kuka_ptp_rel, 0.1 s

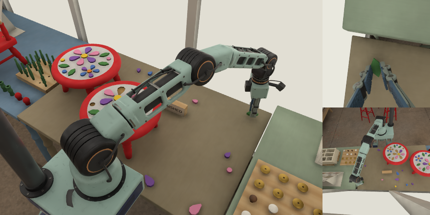R joints 17 73 -11 41 9 61 42, 688 -267 57, 6 -8 -100, -91 -41 -2, 22. Torso joints 323. Base. Camera -190 -356 917, 58 37 -73, 54 -84 -1

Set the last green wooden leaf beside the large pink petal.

PTP_REL {A1 -0.95, A2 -3.46, A3 -0.05, A4 3.44, A5 -0.42, A6 0.39, A7 -0.69}
GRIP(0.0)
